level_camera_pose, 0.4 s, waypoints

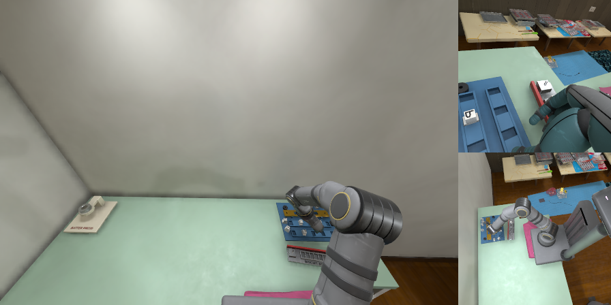R 368 684 399, 21 90 37, 57 20 -80, 20, tips 13 17 104, 13 62 105, 5 36 62. Base. Camera 1576, 0 58 81, 100 0 0
R592671350521590537557520420020t500500500i500500500m500500500 B500500500

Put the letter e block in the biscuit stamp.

R575674363508597524587505450020
